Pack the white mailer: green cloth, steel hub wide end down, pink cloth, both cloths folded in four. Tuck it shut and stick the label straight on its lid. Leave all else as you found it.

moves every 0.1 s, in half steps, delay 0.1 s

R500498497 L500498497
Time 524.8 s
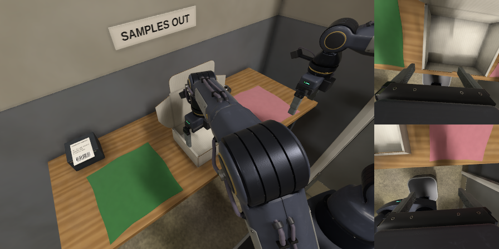C547 R594608369500600499580500560110e652542317 L507631357500600500580500560110e522553282

R500494497 L500494497
R500482497e499482501 L500482497e499484501
R500464497e499464501 L501464499e499466501
R500452497e499456501 L500452497e500456500
R501446499e499458501 L500448497e500458500
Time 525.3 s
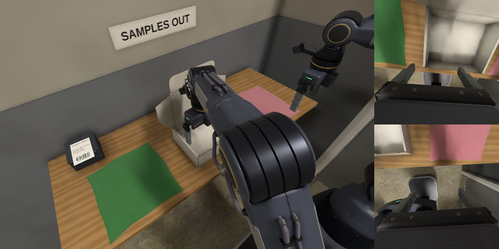C547 R594603369500600499580500560110e652539317 L507626357500600500580500560110e522550282

R501448499e499458501 L499448499e500458500
R500456497e499458501 L499456499e500460503
R500460497e499458501 L501458499e500460503
R500460497e499458501 L503458497e501458501
R500464497e499458501 L500464497e499460501
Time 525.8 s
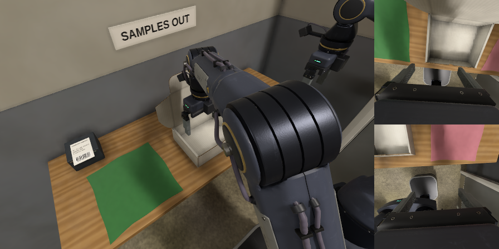C547 R594590370500600499580500560110e653528317 L507613357500600500580500560110e522538282

R500476497e499464501 L500476497e497468503
hold
hold
L500500497
hold
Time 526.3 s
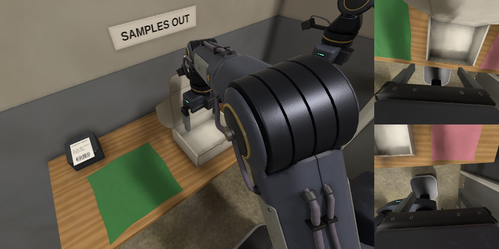C547 R594587370500600499580500560110e652521318 L507610357500600500580500560110e522532282

hold
L523498467
L544498435
L554496419
L550498426
L529500454
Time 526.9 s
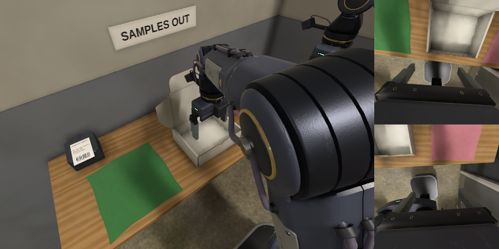C547 R594587369500600499580500560110e652521317 L515610346500600500580500560110e524526272

L511498483
hold
L501498499
hold
B506505499
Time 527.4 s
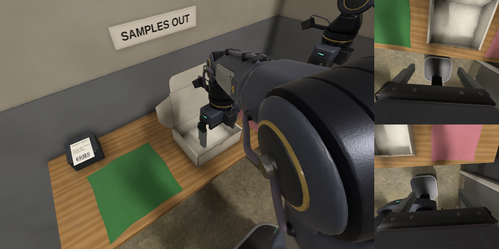C547 R594587370500600499580500560110e652521318 L519610341500600500580500560110e525524267

B517514498
B529523497
B538530497
B543535496
B545537496
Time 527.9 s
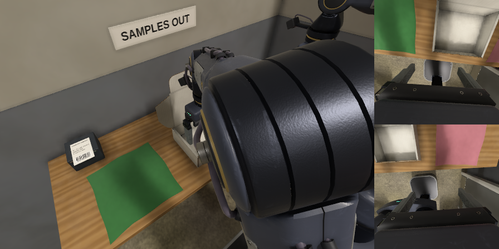C547 R582587373500600499580500559110e639521321 L506610344500600500580500559110e511524271

B543535496
B538530496
B528523497
B518515499
hold
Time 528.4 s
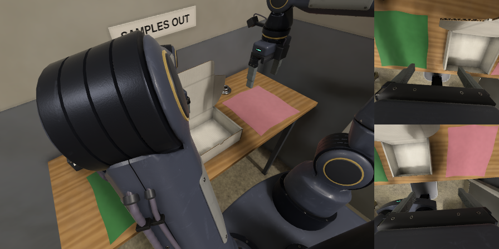C547 R557587380500600499581500558110e614521326 L481610353500600500581500558110e486524279

hold
hold
hold
hold
hold
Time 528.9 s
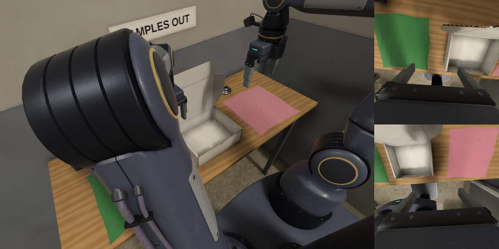C547 R555587380500600499581500558110e612521327 L479610353500600500581500558110e484524280

hold
R478514488500488500496 L480512484500514500495
R451532479500476500488 L456526470500530500485
R425548472500466500500 L435540459500544500500
R415554468500460500481 L427544452500552500479
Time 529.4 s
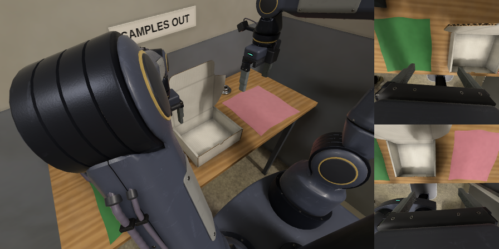C547 R550590379500600499576500565110e610521329 L475613350500600500587500549106e481524278

R408562461500456500500 L420550445500556500500
R405562461501456501490 L417550445500558500490
R402564461501454501500 L414552442500560500500
R402564461501452501492 L414552442501560501490
R402564461501452501500 L414554442501560501500
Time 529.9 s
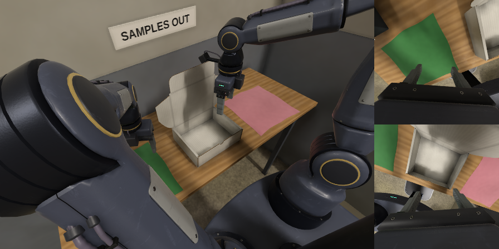C547 R526607369501600499545500589083e593521340 L453626337500600500600500500075e471526272

R404564462499454501493 L417552445500560500491
R404564462499454501500 L416552444500560500500
R404564465501454501492 L416550446501560501490
R404562462501454501500 L420548448501558501500
R404564462500454503492 L425546449500554503495
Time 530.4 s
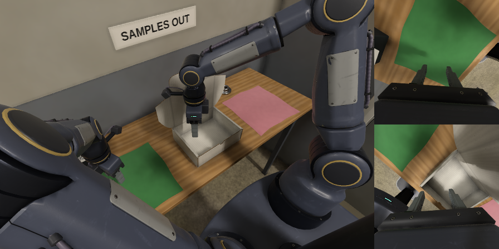C547 R499625359501600500502500600060e567528349 L430641321501600500584500446046e459532268

R405564464500454503500 L436540457499546501500
R404564465501454501492 L451530465500538500500
R407562465501454501500 L472518480500522500500
R415556468501458501496
R427548473500464503500
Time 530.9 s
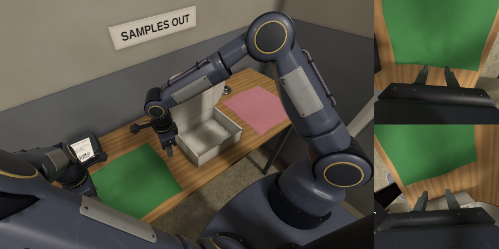C547 R473642349501600500460500592044e541544351 L415651311501600500559500419041e449539264

R444538481500472503500
R468520490501484501500
R490504496501494501500
hold
hold
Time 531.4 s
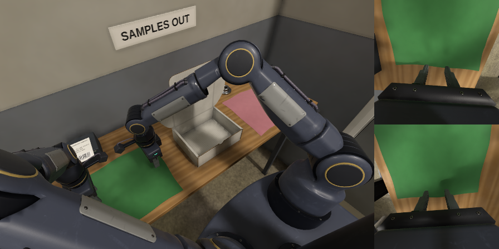C547 R460651344501600501441500581040e529554349 L415651311500600500559500419041e449539265

hold
L501498499
R504498501 L503496497
R504496501
hold
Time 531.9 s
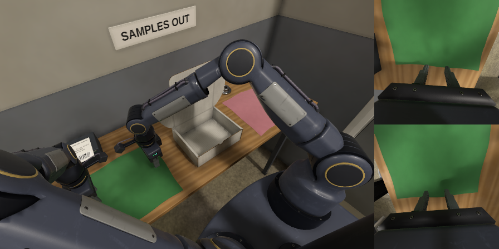C547 R461651344500600500441500581040e529554350 L415651311500600500559500419041e449539264

hold
hold
R506514500 L507512504
R509528503 L513526507
R509536503 L513536507
R507536501499500501500 L512536505500500503500
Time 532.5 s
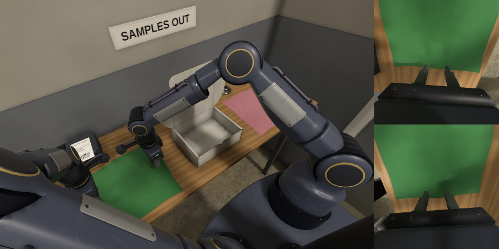C547 R461654345500600500441500581040e529555350 L416654312501600500559500419041e449540266

R507532501 L510532504
R507528501 L509526503
R503520500500500500500 L504518501
R503514500500500500495 L503512500500500500495
R501506499 L501506499
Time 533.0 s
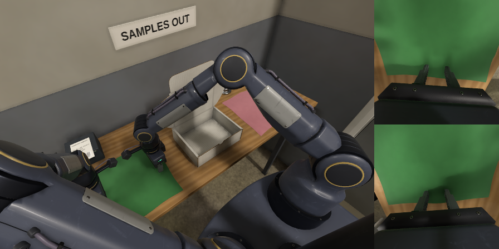C547 R462662345500600500441500581040e527559351 L418662313500600500559500419041e446544270

L500504497
L501504499500500500495
R503504500
R501504501500500500495 L501504499500500500495
hold
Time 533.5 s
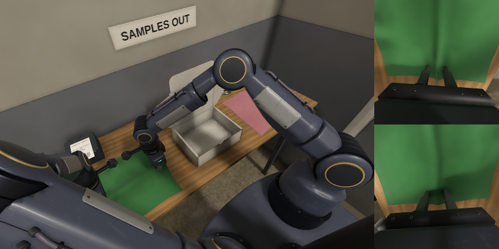C547 R462662345500600500441500581035e527559351 L417662313500600500559500419033e446544270

R503504500500500500495 L501504499500500500495
L503504500
R503504500500500500495 L503504500500500500495
L501504499
R503504500500500500495 L501504499500500500495
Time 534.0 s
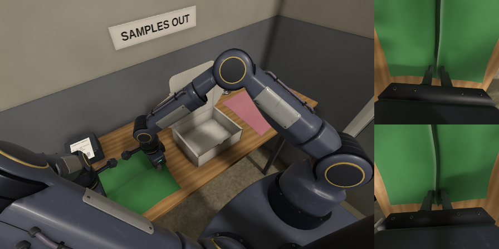C547 R462662345500600500441501581021e526559351 L417662313500600500559500419018e446544270

hold
R503504500500500500495 L503504497500500500496
hold
R503504500500500500497 L503504497500500500497
hold
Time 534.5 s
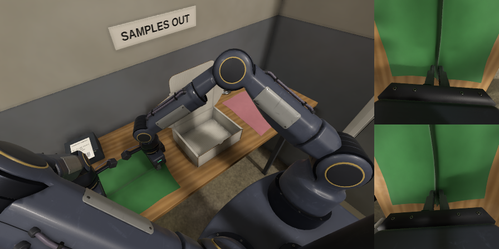C547 R462662345500600499442501581011e526559351 L417662313499600500559500419010e446544270

R503504500500500500497 L501504499500500500497
hold
hold
hold
R500480503500500500497 L500482503
R497456509 L496456507500500500505
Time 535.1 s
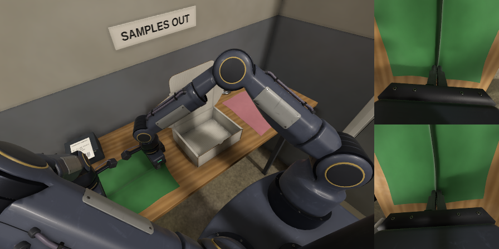C547 R462662345500600499442501581002e526559351 L417662313499600500559500419002e446544270

R493432513 L493432513
R492416514501500501505 L491416516
R492412514 L491410516
R491408516500500500500 L489408517
R491406516 L489408517
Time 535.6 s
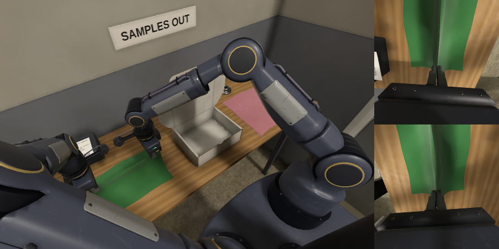C547 R460645348500600500441500581002e531553351 L415645316499600500559500419002e451538265

R492412517 L492412517
R496432510501500501500 L496430510501500501500
R501456501503500503500 L500454503503500503500
R508486491507500504500 L508486491507500504500
R515514484509500505500 L514512483510500507500
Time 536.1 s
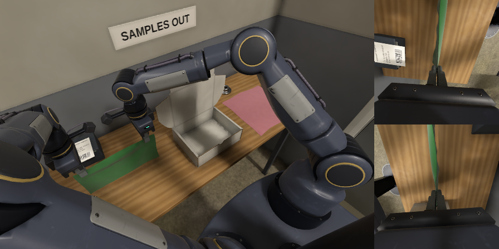C547 R457625351499600501441499581002e534547349 L413625319499600501559502419002e456533262

R522534474512500508500 L520534472512500508500
R527546465513500509500 L527546465512500508500
R531550458515500511500 L531552458513500509500
R534550455515500511500 L534552455515500511500
R535550456515500511500 L534550455516500512500
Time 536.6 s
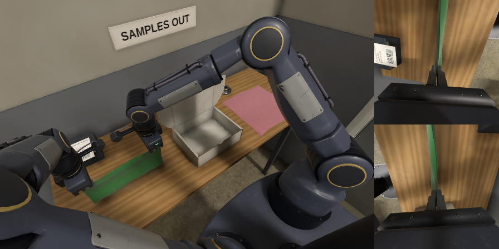C547 R463634344492599512442486580002e538541344 L418634312492599512558514420002e460529254

R535550456515500511500 L534548455516500512500
R532546456515500511500 L532546456515500511500
R531544458513500509500 L531544458513500509500
R531542461513500509500e484496444 L530542459513500509500
R528540464513500509500e482498437 L528538464513500509500
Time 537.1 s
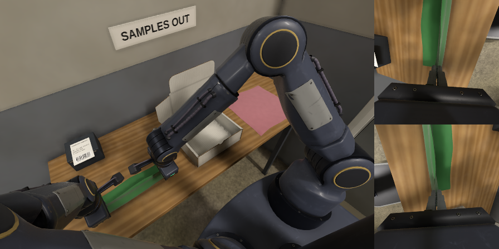C547 R472649331481595526445468577002e535536328 L427649299481595526555533423002e463528249

R528540464512500508500 L530536465513500509500
R526534467512500508500 L524532468510500510500
R523530472510500507500 L522530471509500508500
R518522478507500507515 L518524478506500505515
R511512488 L509512487503500503500
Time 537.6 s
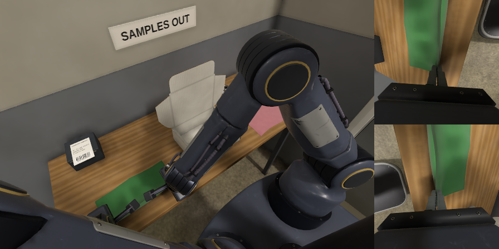C547 R478658323475590535447457573002e532537312 L433658291474590535552544427002e461529254

L504502496501500501500
hold
hold
hold
L503498500
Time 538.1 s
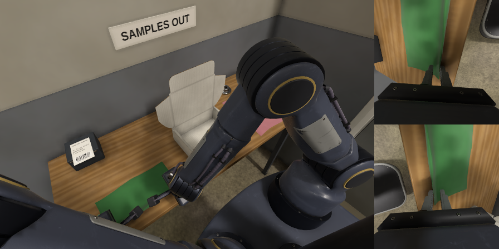C547 R479660322473589536448455573017e531538307 L434659290473589537552545428017e459530256

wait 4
R503500497 L503500500
hold
hold
hold
R507480496 L507480496
R511460491500502500500 L510460493500498500500
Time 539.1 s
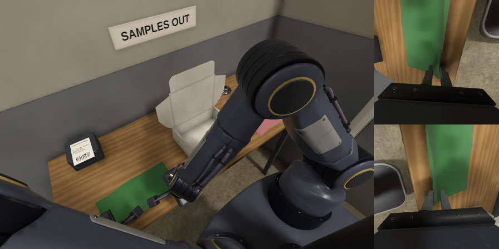C547 R479660321473589536448455573017e531538307 L434660290473589537552545428017e459530256

R518446495497508500500 L513450495500490497500
R524446503494516500508 L514454499500484494508
R527454512493524502500 L513468509498478493500
R529464516492530503500 L512482514498472490500
R532470521490534502515 L511488521498468487515
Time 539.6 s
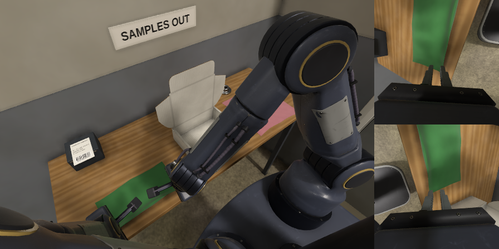C547 R483647321477590536456458579017e541530313 L437649289473590533561543434017e471523248

R533474526487538502500 L511494524498462487500
R538474530485542502506 L514496529498458487506
R542472534485548502500 L515496531497454486500
R547470538483552503507 L517496535497448483507
R547470538483554503500 L517498535497446483500
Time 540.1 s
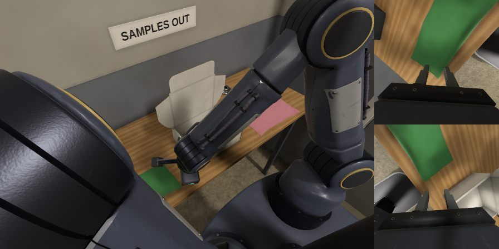C547 R493640329488594531490468594038e550525321 L439648296474594522586533461038e479521263

R547468538483554503506 L518498536497448483506e535506568
R545468537482552502500 L517498535498448482500e532510563
R547468535482554502507 L518498536498448482507e528512558
R544470535483554503500 L518498536498448482500
R542468534483554503507 L518498536498448482507
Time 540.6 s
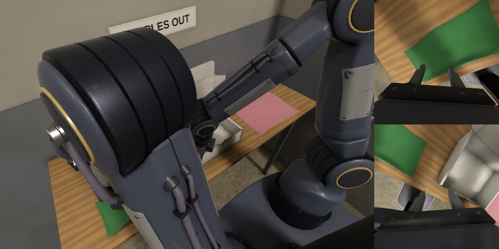C547 R505632339498598518539484591058e564521330 L443648306483598508598516507058e488523280

R542468534482552502500 L517498535497448483500
R541470532485550502503 L518498533497450483503
R536474528487544502500 L517498529498458485500
R529478522489536500500 L514498524498466487500
R517488514493520502500 L509498514500480492500
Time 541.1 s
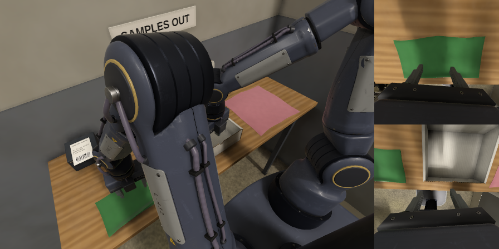C547 R515624348500600504576498564068e578520334 L448647315497600500586503551068e492527292

R506496505497508500500 L503498506500492497500
hold
hold
hold
hold
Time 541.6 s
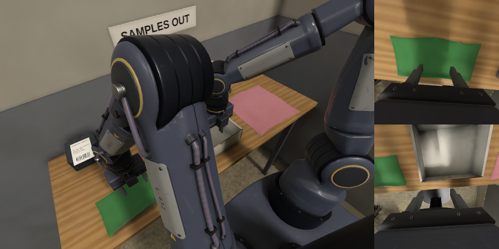C547 R517623350500600500582500557068e580519334 L449647318500600500581500559068e492528294

L500500497
L500500494
hold
L501498499
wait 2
L501516499
L499534499501500501500
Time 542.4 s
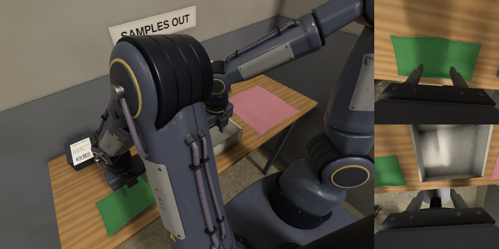C547 R517623350500600500582500557068e580519334 L448647317500600500581500559068e492528294

L499546499
L499546499
L501540499
L501536499e484522523
R503498497 L501524499
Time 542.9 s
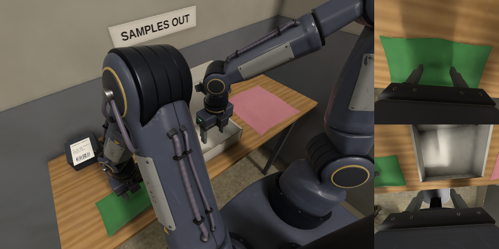C547 R517623350500600500582500557068e580519334 L448659317500600500581500559068e486533300

L500516497500500500495
hold
L503504497
L501504499
hold
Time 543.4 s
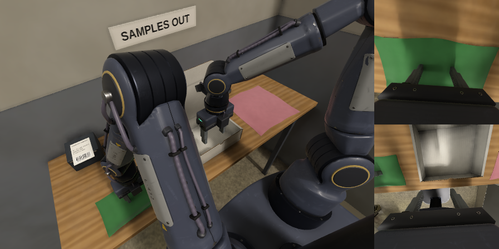C547 R517622350500600500582500557068e580519334 L448662317500600500581500559068e484536302

L501504499500500500495
L503504497
L501504499500500500495
hold
L501504499500500500495
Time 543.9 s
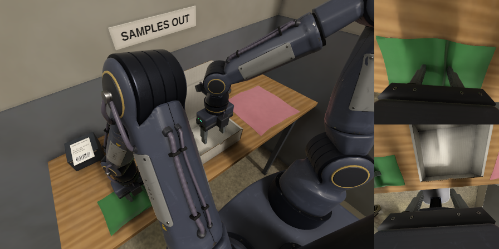C547 R517622350500600500582500557068e580520334 L448662317500600500581500559054e484536302

L503504497
L501504499500500500495
hold
L501504499500500500495
hold
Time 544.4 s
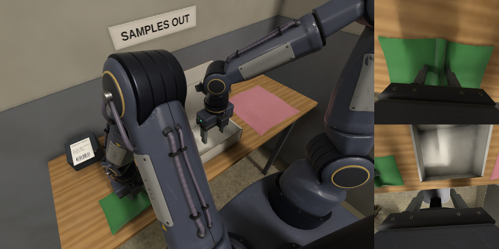C547 R517622350500600500582500557068e580520334 L448662317500600500581500559045e484536302

L501504499500500500495
hold
L501504499500500500495
hold
L501504499500500500495
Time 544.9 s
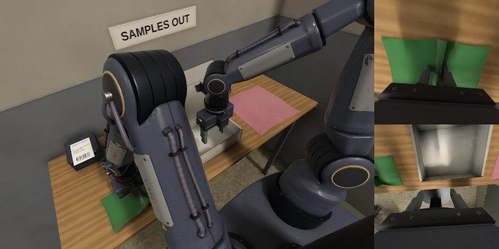C547 R517622350500600500582500557068e580520334 L448662317500600500581500559031e484536302

hold
L501504499500500500495
hold
L501504499500502500495
hold
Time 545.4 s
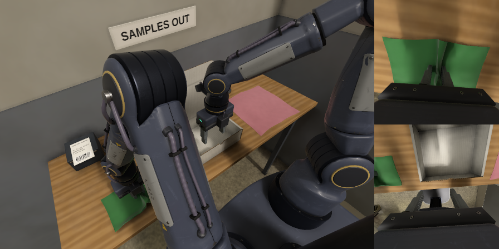C547 R517622350500600500582500557068e580520334 L448662317500600500581500559022e484536302

L500504497500500500495
hold
L500504497500500500496
hold
L500504497500500500497
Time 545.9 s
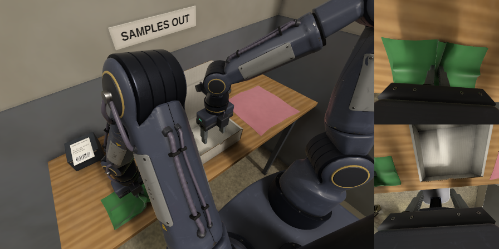C547 R517622350500600500582500557068e580520334 L448662318500600500581500559010e484536302

hold
L501504496499500501497
hold
L500490494500500500500
L500470494
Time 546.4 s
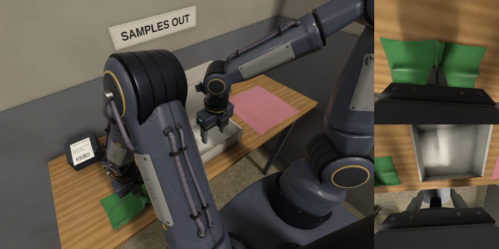C547 R517622350500600500582500557068e580520334 L448662318500600500581500559003e485536302

L501444499
L501428499499500501505
L501420501
L503414506e545468460
L506412514e544474462
